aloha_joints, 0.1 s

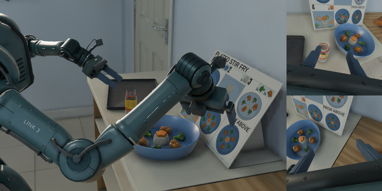R joints 54 40 -17 82 -112 91 -24, 604 -301 220, 47 44 -76, 67 -74 -1, 110. L joints 34 67 -43 137 -140 51 40, 454 172 168, 73 -43 -54, -50 -87 1, 66. Torso joints 385. Base. Camera 193 -1068 611, 27 89 -37, 96 -28 1
[0.601, 1.162, -0.753, 2.386, -2.447, 0.889, 0.694, 0.60, 0.938, 0.692, -0.304, 1.439, -1.947, 1.582, -0.428, 1.00, 0.385, 0.000, 0.000, 0.000]

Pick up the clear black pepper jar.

[0.406, 1.304, -0.732, 2.344, -2.564, 0.614, 0.733, 0.60, 0.938, 0.691, -0.305, 1.437, -1.949, 1.581, -0.428, 1.00, 0.386, 0.000, 0.000, 0.000]
